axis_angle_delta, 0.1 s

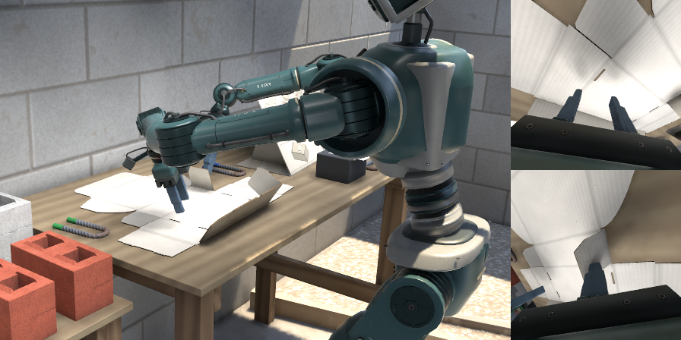R 596 -103 843, 0 37 -93, 1 -93 -37, 0. L 509 122 837, -18 -28 -94, 45 -88 17, 51. Base. Camera -424 1324 1398, 50 -82 -30, -85 -53 4

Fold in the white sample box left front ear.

right position: 0.0 -1.9 0.5; rotation: -1.00 0.00 -0.01 6.9; gripper: 0.0
left position: -1.2 3.5 0.2; rotation: -0.36 0.01 0.93 9.6; gripper: 1.5
base: 0.0 0.0 0.0
